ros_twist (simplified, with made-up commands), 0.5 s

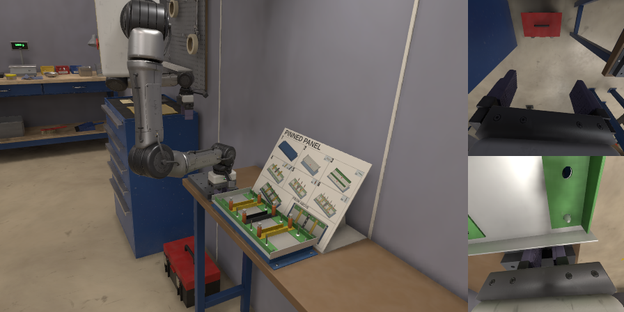R 294 -128 20, 0 0 -100, -98 -21 0, 20. L 265 411 210, 0 0 -100, 0 -100 0, 94. Base. Camera -41 -1246 625, 30 89 -35, 95 -31 3

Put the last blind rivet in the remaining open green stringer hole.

right_twist: {linear: {x: 0.000, y: 0.000, z: -0.006}, angular: {x: 0.00, y: 0.00, z: 0.00}}
right_gripper: {position: 0.000}
left_twist: {linear: {x: 0.000, y: 0.000, z: 0.000}, angular: {x: 0.00, y: 0.00, z: 0.00}}
left_gripper: {position: 0.094}
cmd_vel: {linear: {x: 0.000, y: 0.000}, angular: {z: 0.000}}
